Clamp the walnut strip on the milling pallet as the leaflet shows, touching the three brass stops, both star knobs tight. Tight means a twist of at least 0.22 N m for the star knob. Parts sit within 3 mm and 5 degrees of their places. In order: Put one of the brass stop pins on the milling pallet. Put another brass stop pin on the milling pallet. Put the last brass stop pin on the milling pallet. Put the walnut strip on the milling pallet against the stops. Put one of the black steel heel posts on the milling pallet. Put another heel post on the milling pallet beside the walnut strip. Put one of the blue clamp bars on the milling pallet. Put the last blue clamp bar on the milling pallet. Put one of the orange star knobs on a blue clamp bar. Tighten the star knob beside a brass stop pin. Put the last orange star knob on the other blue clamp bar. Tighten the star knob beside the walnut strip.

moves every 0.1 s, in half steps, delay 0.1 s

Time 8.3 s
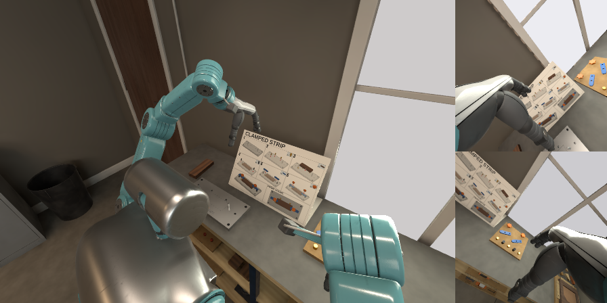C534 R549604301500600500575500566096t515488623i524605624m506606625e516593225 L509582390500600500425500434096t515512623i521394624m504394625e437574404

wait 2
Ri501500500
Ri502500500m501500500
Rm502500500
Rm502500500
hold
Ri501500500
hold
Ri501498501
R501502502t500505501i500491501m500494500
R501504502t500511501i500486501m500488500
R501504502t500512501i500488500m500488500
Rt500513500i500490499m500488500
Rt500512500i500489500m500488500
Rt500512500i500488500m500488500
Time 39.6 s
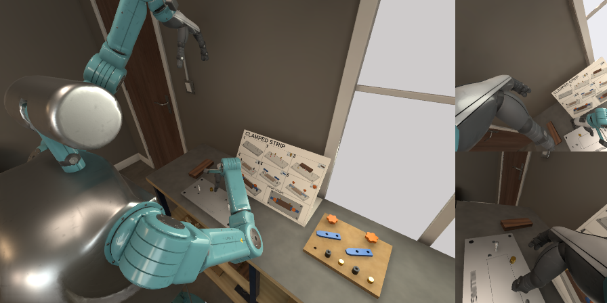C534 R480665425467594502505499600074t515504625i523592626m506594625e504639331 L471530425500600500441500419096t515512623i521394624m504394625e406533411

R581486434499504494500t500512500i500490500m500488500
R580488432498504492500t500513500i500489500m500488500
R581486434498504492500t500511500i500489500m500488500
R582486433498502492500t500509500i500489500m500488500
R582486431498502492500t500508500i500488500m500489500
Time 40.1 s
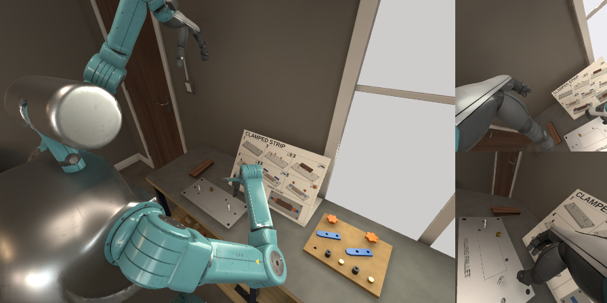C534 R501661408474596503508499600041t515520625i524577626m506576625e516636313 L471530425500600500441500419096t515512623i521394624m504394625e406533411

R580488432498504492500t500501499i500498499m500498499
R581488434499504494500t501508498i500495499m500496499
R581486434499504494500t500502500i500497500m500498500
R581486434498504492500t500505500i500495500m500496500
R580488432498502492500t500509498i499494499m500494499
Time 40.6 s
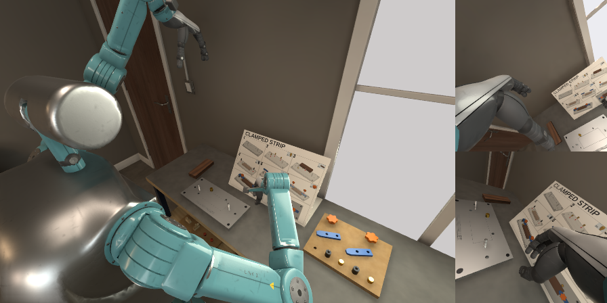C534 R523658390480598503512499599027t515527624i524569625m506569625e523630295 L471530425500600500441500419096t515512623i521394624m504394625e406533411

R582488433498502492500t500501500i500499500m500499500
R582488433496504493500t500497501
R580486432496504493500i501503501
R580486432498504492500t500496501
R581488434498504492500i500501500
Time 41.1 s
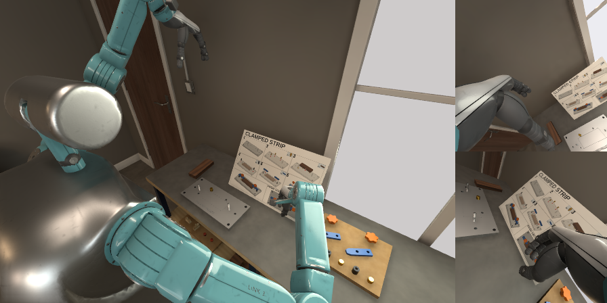C534 R545654372487599502514500599026t515526625i524568625m506568625e527620280 L471530425500600500441500419096t515512623i521394624m504394625e406533411

R582490433498504492500
R582488433498504492500
R580488432498504492500
R580490432498504492500
R581492434498504492500
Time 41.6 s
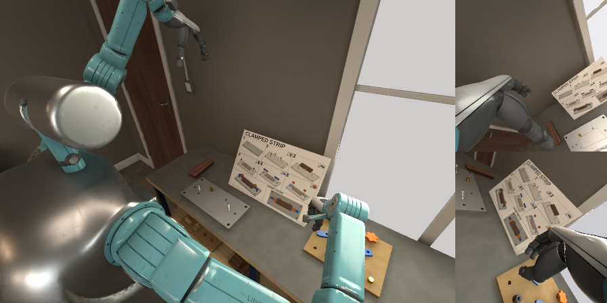C534 R567651354495600501518500598027t515526625i524568625m506568625e528611270 L471530425500600500441500419096t515512623i521394624m504394625e406533411

R581492434498504492500
R574496437496504493500
R563500447497502495500
R538500469
R512500489
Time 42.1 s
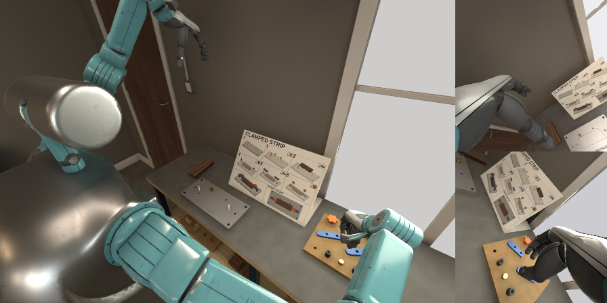C534 R584651340499600500520500598027t515526625i524568625m506568625e529607269 L471530425500600500441500419096t515512623i521394624m504394625e406533411

hold
R500500500499502498500
hold
hold
R500504500 L500504500
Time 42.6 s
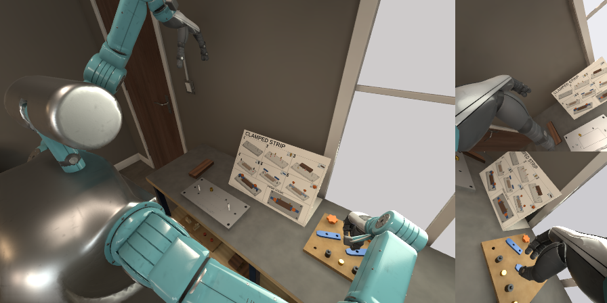C534 R584651340500600500521500598027t515526625i524568625m506568625e529607269 L471530425500600500441500419096t515512623i521394624m504394625e406533411

R501518502e501518502 L501518502e501516506
R501536502e502538504 L502534504e500532509
R499550503e500554504 L503550505e498544514
R500556500498500501500e500558504 L502556504e498548521
R500552500e500554504 L501552502e498544519
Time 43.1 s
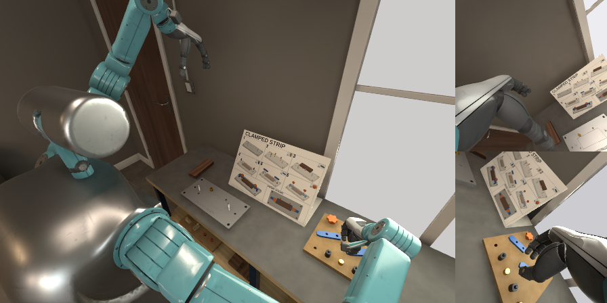C534 R584661340500600499521501598027t515526625i524568625m506568625e529617269 L472540426500600500441500419096t515512623i521394624m504394625e406542415

R500546500e501550502 L500544500e497538513
R500542500e500548500 L499542498e497536511
R500542500e500550500 L499542498e497538513
R500536500e500550500 L498536496e499534507
R499524498e500544500 L496524497e500526500
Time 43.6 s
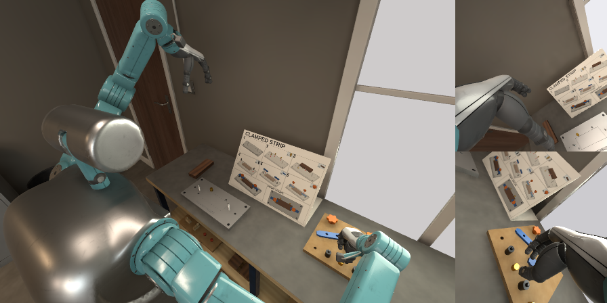C534 R584672340500600499521501598027t515526625i524568625m506568625e529631270 L472551425500600500441500419096t515512623i521394624m504394625e405552418

R499510498502500499500e498530501 L496508497
Re498510501 L498500496
hold
hold
hold
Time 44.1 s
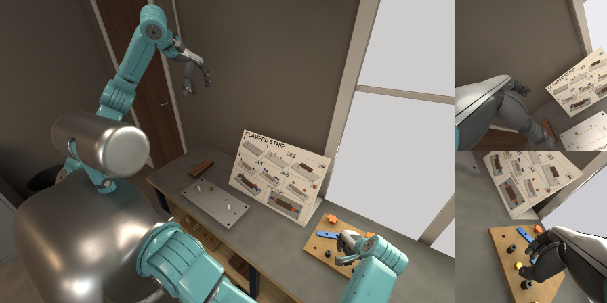C534 R584673340500600500521500598027t515526625i524568625m506568625e529634270 L471552425500600500441500419096t515512623i521394624m504394625e405553418

R500504500
R500516500
R501530502499500503500
R501536502
R500534500
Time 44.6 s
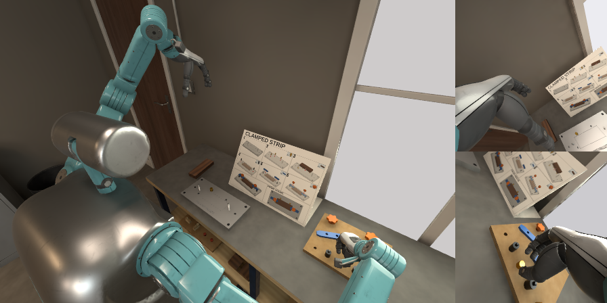C534 R584678340499600500521500598027t515526625i524568625m506568625e528636271 L471552425500600500441500419096t515512623i521394624m504394625e405553418

R498528501
R500520500
R500510500
hold
R500500500
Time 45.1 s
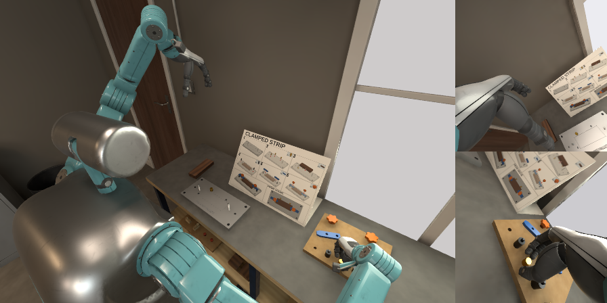C534 R584682340499600500521500598027t515526625i524568625m506568625e528638271 L471552425500600500441500419096t515512623i521394624m504394625e405553418

Rt500504500i500498500m500498500
Rt500506500i500495500m500496500
Rt500506500
Rt500505500i500495500m500496500
Rt500505500i500495500m500496500
Rt500505500i500495500m500496500
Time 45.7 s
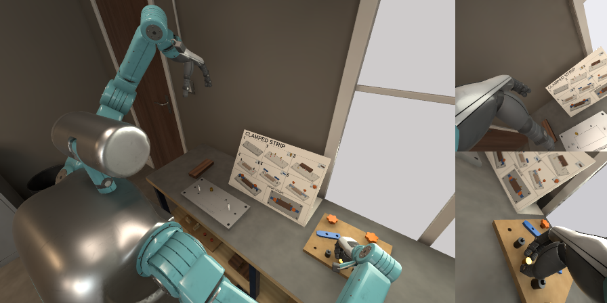C534 R584682340499600500521500598015t515532625i524562625m506562625e528638271 L471552425500600500441500419096t515512623i521394624m504394625e405553418

Rt500501499i500495500m500496500
Rt500500499i500495500m500496500
Ri500495500m501496500
Ri500500499m500495500
Rt500504499i500499499m500500499
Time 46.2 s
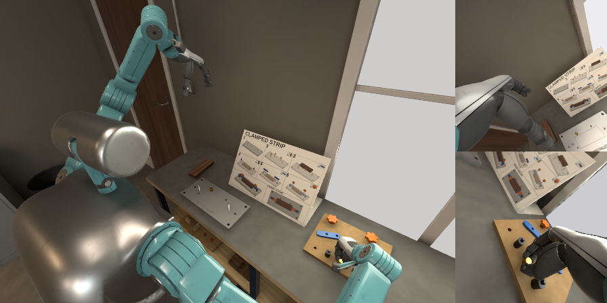C534 R584682340499600500521500598010t515531624i524556626m507557625e528638271 L471553425500600500441500419096t515512623i521394624m504394625e405553418

Rt501510498i499497499m500499499
Rt501512497i499495499m500498498
Rt500509498i499496499
Ri499495499
R500494500
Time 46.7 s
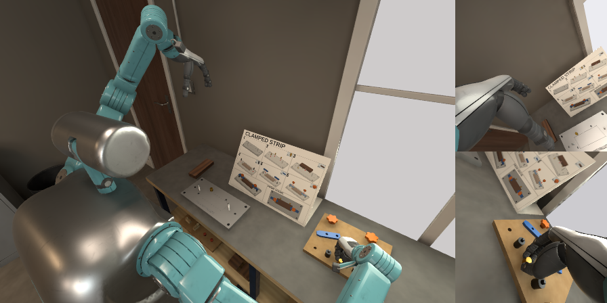C534 R584682340499600500521500598008t515534624i524557626m506558625e528638271 L471552425500600500441500419096t515512623i521394624m504394625e405553418

R500484500i499495498m500496498
R500474500
R498464501500498500500t501509497
R490452507500496500500
R477442516500492500500
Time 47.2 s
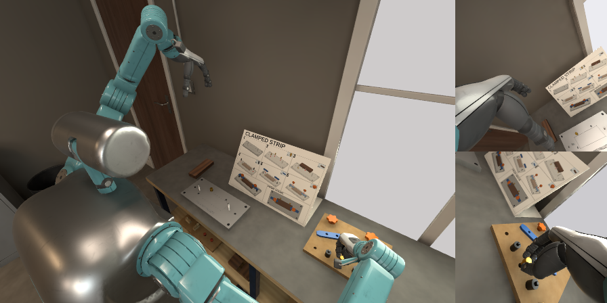C534 R583675341499600500520500598008t515534624i524556625m507558625e529635270 L471553425500600500441500419096t515512623i521394624m504394625e405553418

R454440533500484500500t501510497
R433446545500478500500
R418458555501472502500
R413468558501470502500t502511497i499494498m499495498
R412476561500470500500
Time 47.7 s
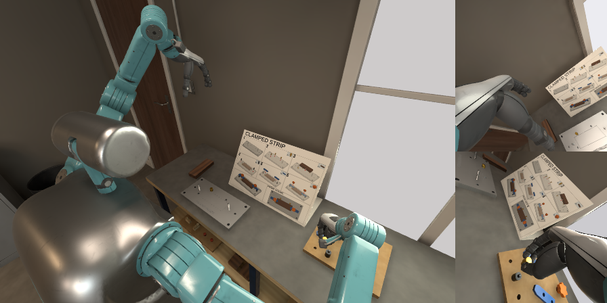C534 R566662353500600500499500600008t515534624i524556625m506558625e531632272 L471553425500600500441500419096t515512623i521394624m504394625e405553418

R410482562501470502500
R409486563501468502500
R409490563501468502500
R409494563503470501500
R410496562503470501500
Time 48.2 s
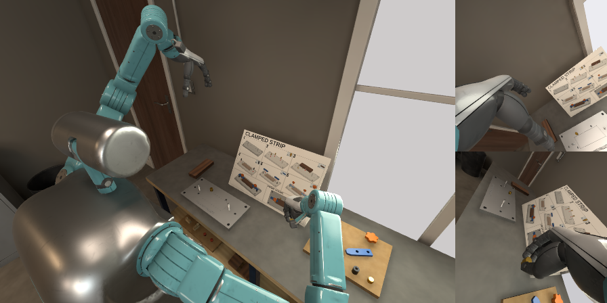C534 R542659369500600500472500596007t516535624i525556625m506558625e534636283 L471553425500600500441500419096t515512623i521394624m504394625e405553418

R410498562501468502500
R409500563500468500500
R409502563500470500500
R409504563501470502500
R409504563501470502500
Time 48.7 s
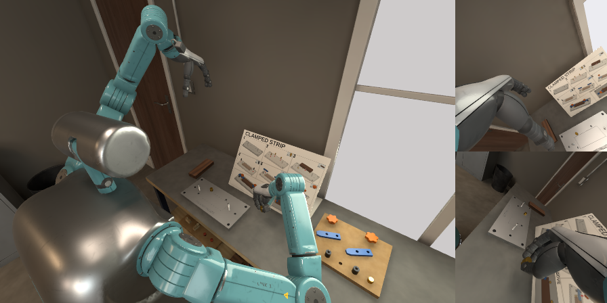C534 R518659385500600499446500584007t516535624i525556625m506558625e534643304 L471552425500600500441500419096t515512623i521394624m504394625e405553418

R409506563501470502500
R410508562500470500500
R410510562502468499500
R410510562503468501500
R409510563501470502500
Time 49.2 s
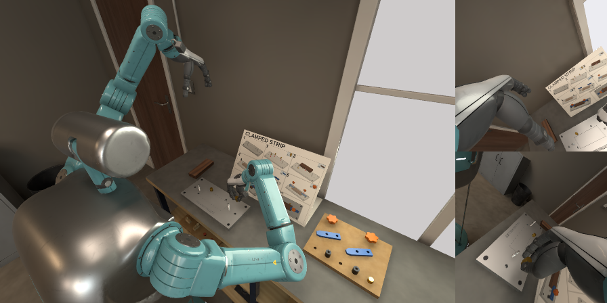C534 R496661400500600500426500567007t516535624i525556625m506558625e529646323 L471553425500600500441500419096t515512623i521394624m504394625e405553418

R410512562500470500500
R409514560502470499500
R409516560503470501500
R410518562501470502500
R410520562501470502500
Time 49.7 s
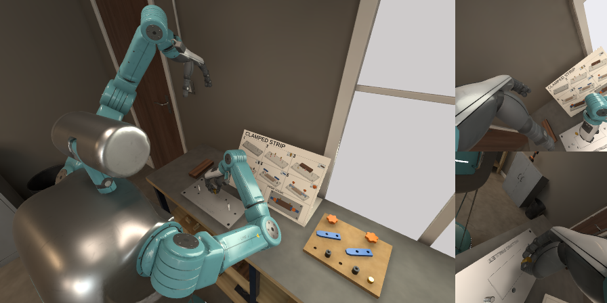C534 R470665418499600499409500542007t516535624i525556625m506558625e513645350 L471552425500600500441500419096t515512623i521394624m504394625e405553418

R413522558502472499500
R423524551502474499500
R434526543503478501500
R456526529503486501500e471480531
R477524516502494499500e495482516
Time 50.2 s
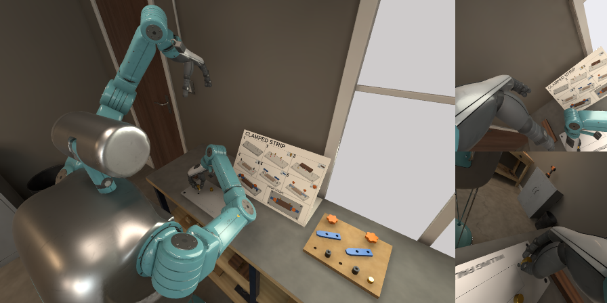C534 R451672430500600500402500521007t516535624i525556625m506558625e498640364 L471553425500600500441500419096t515512623i521394624m504394625e405553418

R494514505500498500500e503490505
R498504501
Rt500510497i498494498
hold
hold
R503518501e507500496
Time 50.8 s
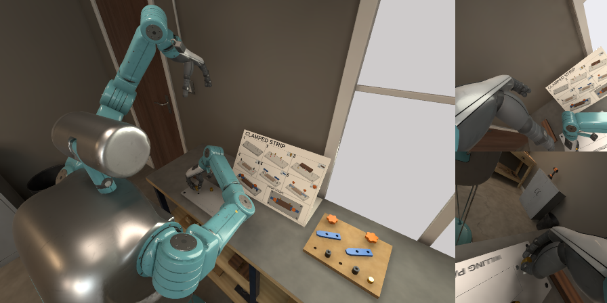C534 R450674431500600500402500520007t515535624i524556625m506558625e499639365 L471553425500600500441500419096t515512623i521394624m504394625e405553418

R503536501e509500495
R504534500e509498495
R502520499502500499500e505498497
R500508500e504498498
R500504500
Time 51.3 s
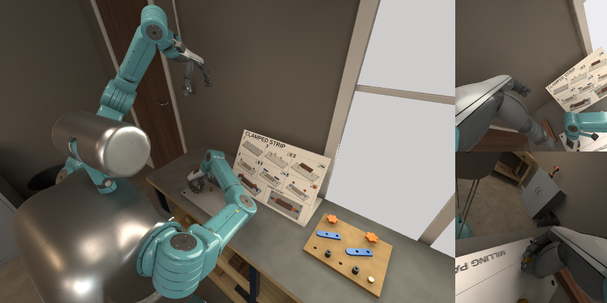C534 R450680431500600500402500520007t515535624i524556625m506558625e500639364 L471552425500600500441500419096t515512623i521394624m504394625e405553418

hold
hold
hold
R500506500
R500512500
R500510500
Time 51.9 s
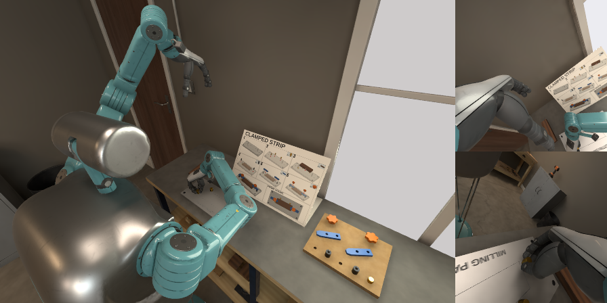C534 R450681431500600500402500520007t515535624i524556625m506558625e500639364 L471553425500600500441500419096t515512623i521394624m504394625e405553418

R500506500t500508498i499495499m500497499
Rt500503499i500498499m500499499
Rt500499500i500501500m500501500
Rt500499500i500502500
Rt500498500i500502500m500502500
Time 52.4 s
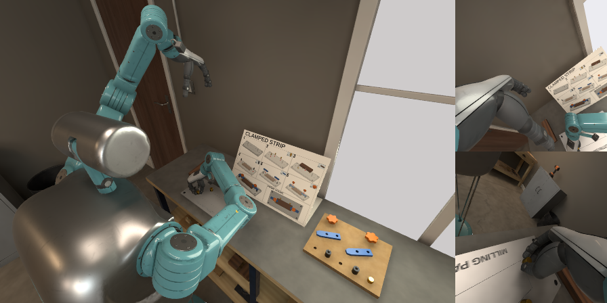C534 R450682431500600500402500520010t515533624i524557625m506559625e500639364 L471553425500600500441500419096t515512623i521394624m504394625e405553418

Rt500498500i500503500m500503500
Rt500495500i500507500m500506500
Rt500494500i500509500
Rt500494500i500506500
Rt500495500i500502500
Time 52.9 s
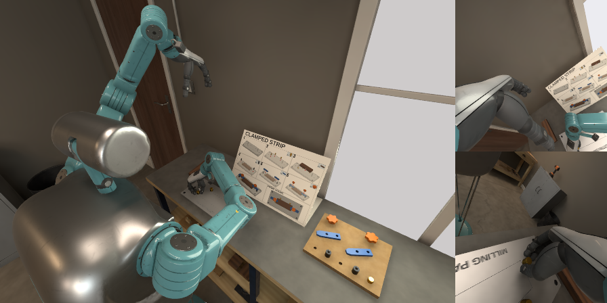C534 R450682431500600500402500520021t515529624i524565625m506565625e500639364 L471553425500600500441500419096t515512623i521394624m504394625e405553418

R500498500
R500488500m501500500
R502474499t500502500
R511460495500502500500t500503500
R522452486500506500500t500500501i500503500m500503500
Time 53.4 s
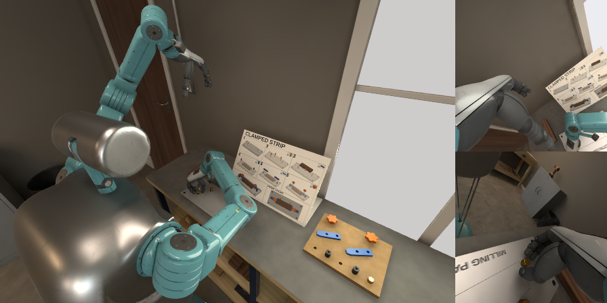C534 R451678431500600500402500520024t515526624i524566625m507565625e502638364 L471553425500600500441500419096t515512623i521394624m504394625e405553418

R546454467500512500500t500499500
R569462451498518501500
R586470440498520501500
R589478436498522501500
R590484434500522500500
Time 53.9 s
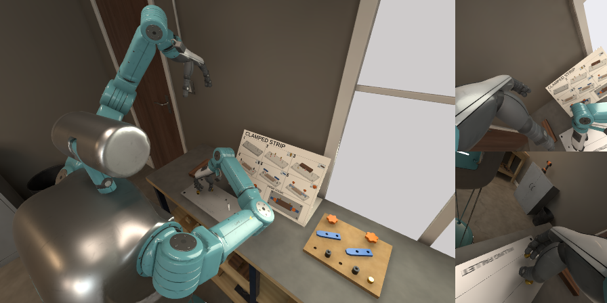C534 R467668420500600500406500534028t515526624i524568625m506568625e519639349 L471553425500600500441500419096t515512623i521394624m504394625e405553418

R591490436498522501500e565498413
R592492435498522501500
R592494435498524501500
R592496435497524499500
R591498436499522498500
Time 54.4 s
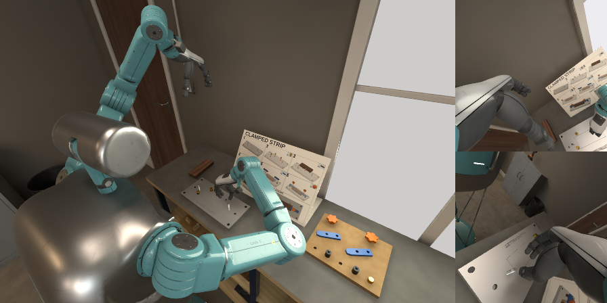C534 R491665403500600500415499553028t515526624i524569625m506568625e533638325 L471553425500600500441500419096t515512623i521394624m504394625e405553418

R591498436500522500500
R593500436500522500500
R592502435498522501500
R592502435498524501500
R592502435499524498500
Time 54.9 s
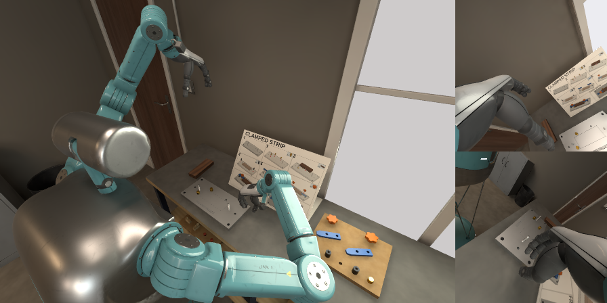C534 R515665385499600500428499570028t515526624i524569625m506568625e539633299 L471553425500600500441500419096t515512623i521394624m504394625e405553418

R593504436499524498500
R592506435498522501500
R592506435500522500500e496454430
R592504435499524498500
R592506435499524498500
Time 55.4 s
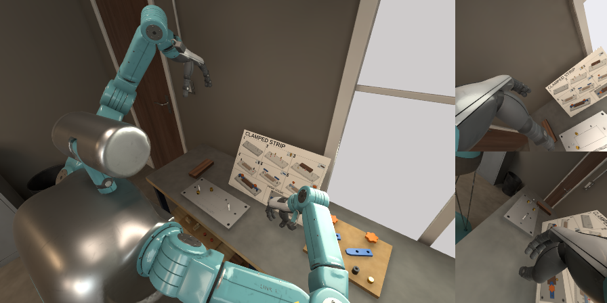C534 R540666368500600500445500583028t515526624i524569625m506568625e538622280 L471553425500600500441500419096t515512623i521394624m504394625e405553418

R591506436500522500500
R591508436500522500500
R592508435500524500500
R592510435499524498500
R592510435499524498500
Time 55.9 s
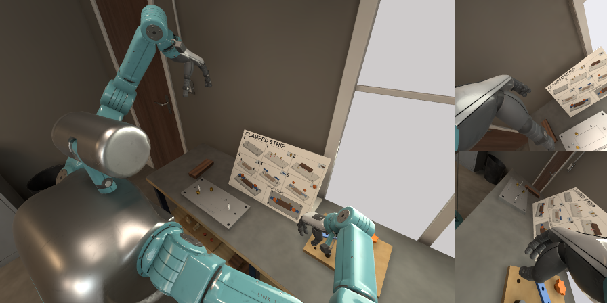C534 R564668351499600501464499593028t515526624i524569625m506568625e536615272 L471553425500600500441500419096t515512623i521394624m504394625e405553418

R591510436498522501500
R591510436498522501500
R590512438499522498500
R588514439499522498500
R581514443499522498500
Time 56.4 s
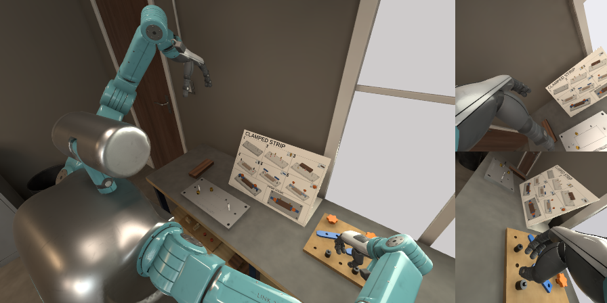C534 R589671334500600501484499599028t515526624i524569625m506568625e537618275 L471553425500600500441500419096t515512623i521394624m504394625e405553418

R563514456499516498500
R542512472497510499500
R520508487497506499500
hold
hold
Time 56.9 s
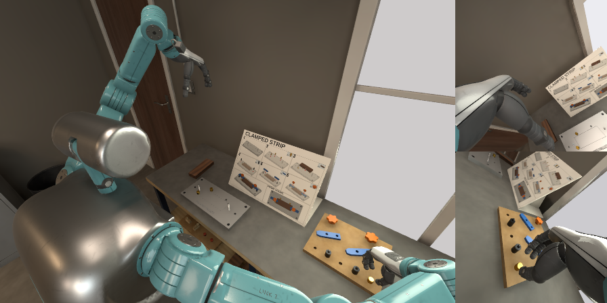C534 R601674325500600500495500600028t515525624i524569625m506568625e538621281 L471553425500600500441500419096t515512623i521394624m504394625e405553418

hold
hold
R502514499
R502528499
R501534502
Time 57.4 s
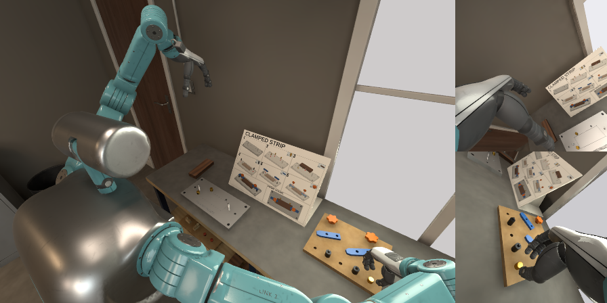C534 R601676325500600500495500600028t515525624i524569625m506568625e538622282 L471552425500600500441500419096t515512623i521394624m504394625e405553418

R501530502
R500524500
R500518500
hold
R500502500
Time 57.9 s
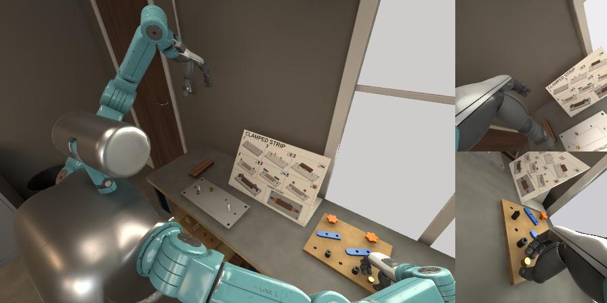C534 R601682326500600500495500600028t515525624i524569625m506568625e538625284 L471553425500600500441500419096t515512623i521394624m504394625e405553418

hold
Rt500505500i500495500m500496500
hold
Ri500495500m500496500
Rt500504500i500495500m500496500
Rt500503500i500495500m500496500
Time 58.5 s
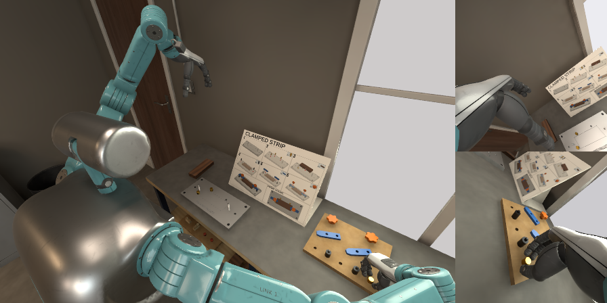C534 R601682326500600500495500600019t515530624i524564625m506564625e538625284 L471553425500600500441500419096t515512623i521394624m504394625e405553418

Rt500503500i500495500m500496500
Rt500504500i500494500m500495500
Rt500504500i500494500m500495500
Rt500499500i499499500m500495500
Rt500502499i499497499m500499500
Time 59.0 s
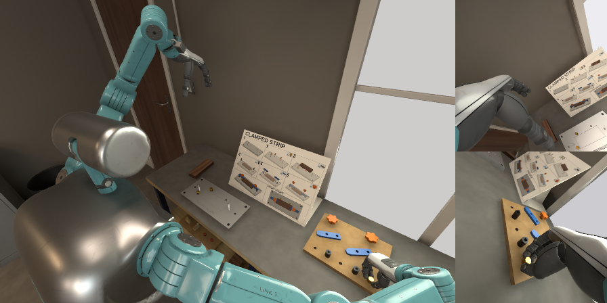C534 R601682326500600500495500600010t515533625i525557626m506558625e538625284 L471553425500600500441500419096t515512623i521394624m504394625e405553418

Rt501508498i499496498m500499499
Rt501513496i499494498m500498498
R500496500t501510497i499495498
R500490500m500496498
R500480500i498494498
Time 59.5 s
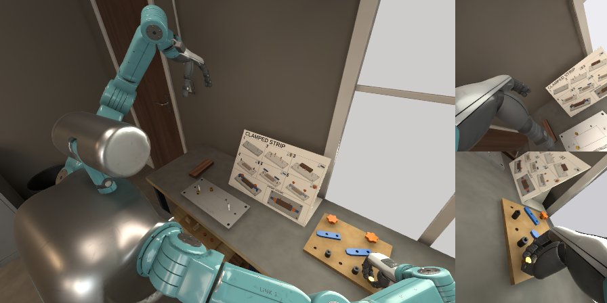C534 R601682325500600500495500600008t515534624i524557626m507558625e538625284 L471553425500600500441500419096t515512623i521394624m504394625e405553418

R498470501
R496460505m499496498
R488448511500498500500t502510497i499494498e499472476
R472442524500496500500e495464464
R449444540500492500500
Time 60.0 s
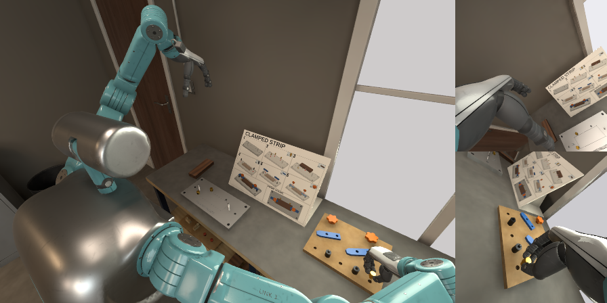C534 R599671327500600500494501600008t515534624i524557626m506557625e538618278 L471553425500600500441500419096t515512623i521394624m504394625e405553418

R430454556501490502500
R420464563501490502500t502511497i498493498m500495498
R418474567501490502500t502512497
R416482568503490501500
R417490570503488501500
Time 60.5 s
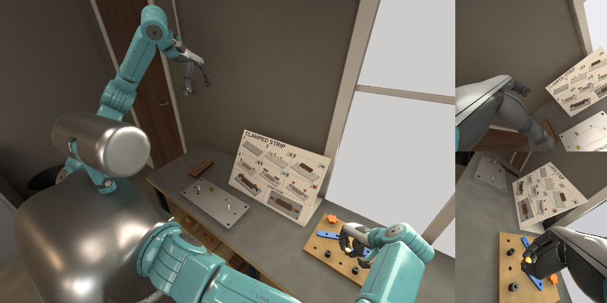C534 R580661342500600499485501599008t515534624i524557626m506557625e535612270 L471553425500600500441500419096t515512623i521394624m504394625e405553418

R417494570501488502500
R417496570501488502500
R417498570502490499500
R416502568502490499500
R414504569501488502500
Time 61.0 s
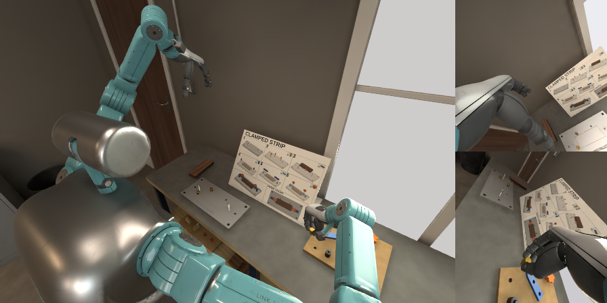C534 R557660361501600500476500597008t515535624i524557626m506557625e537616274 L471553425500600500441500419096t515512623i521394624m504394625e405553418

R416506568501488502500
R417508570501488502500e510536551
R416508568500488500500
R416510568500488500500
R416512568503490501500
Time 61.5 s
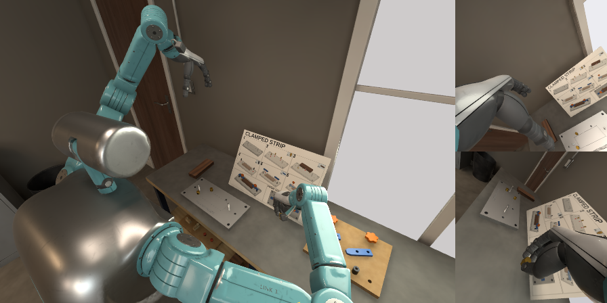C534 R535662378500600499465501594008t515535624i524557626m506557625e539627289 L471553425500600500441500419096t515512623i521394624m504394625e405553418

R416512568501490502500
R418512567500490500500
R418514569500488500500
R416516568502488499500
R416516568502490499500
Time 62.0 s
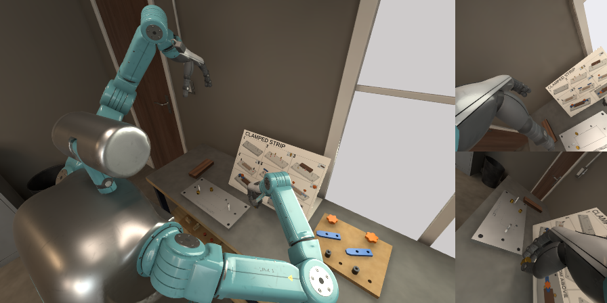C534 R513666397500600500456500590008t515535624i524557626m506557625e537636310 L471552425500600500441500419096t515512623i521394624m504394625e405553418

R418518567500490500500
R418518567501490502500
R422520563501490502500
R434520554502490499500
R449518540502492499500
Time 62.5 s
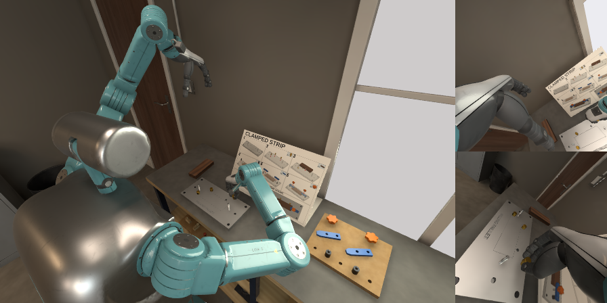C534 R492671414500600499448500585008t515535624i524557626m506557625e528642331 L471553425500600500441500419096t515512623i521394624m504394625e405553418

R466518526
R482514514
hold
hold
hold
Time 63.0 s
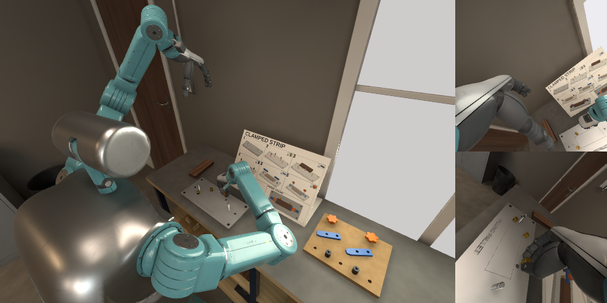C534 R485674419500600500446500584008t515535624i524557626m506557625e526644335 L471553425500600500441500419096t515512623i521394624m504394625e405553418

R499516498
R499532498
R499532498
R500520500
R500510500
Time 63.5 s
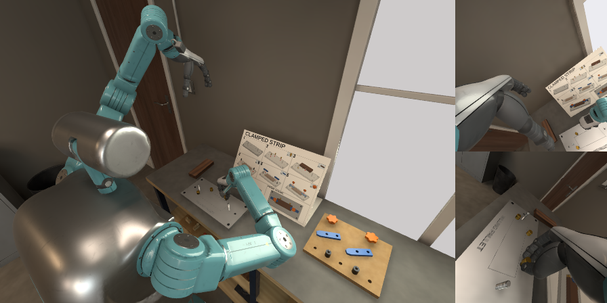C534 R485679418500600500446500584008t515535624i524557626m506557625e525646334 L471553425500600500441500419096t515512623i521394624m504394625e405553418

hold
hold
R500504500
R500510500
R500510500
